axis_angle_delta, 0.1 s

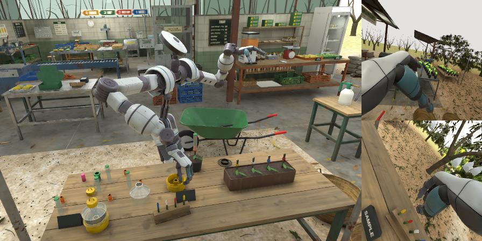R 542 -694 233, 7 -20 -98, 97 -22 12, 23, tips 22 36 153, 34 79 155, 9 80 155. L 591 450 713, 81 -20 -55, -49 -75 -44, 119, tips 21 13 152, 30 -130 154, 6 -130 154. Base. Camera 1054 -1535 1041, -48 77 -42, 85 52 -2

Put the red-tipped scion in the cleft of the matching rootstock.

right position: -1.2 -1.0 -1.0; rotation: 0.44 0.08 -0.90 9.5; gripper: 2.3; thumb: 0.0 0.0 0.0; index: 0.0 0.1 0.1; middle: 0.0 0.0 0.0
left position: 0.0 0.0 0.0
base: 0.0 0.0 0.0
